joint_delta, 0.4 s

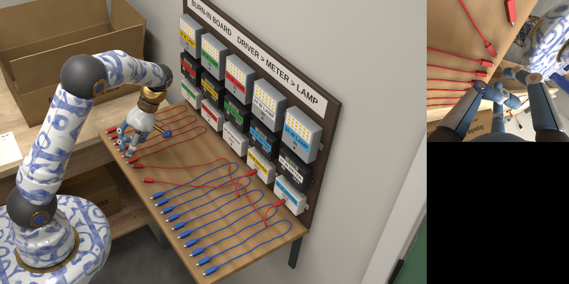R joints -2 27 24 103 1 75 -153, 370 164 55, -45 1 -89, -89 2 45, 29, tips 0 28 102, 17 10 146, -17 10 146. Torso joints 527. Base. Camera 25 -831 1053, 40 61 -68, 85 -53 2

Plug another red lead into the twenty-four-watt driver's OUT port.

R498512499493495496499501t500500499i500500500m500500500 B500500500
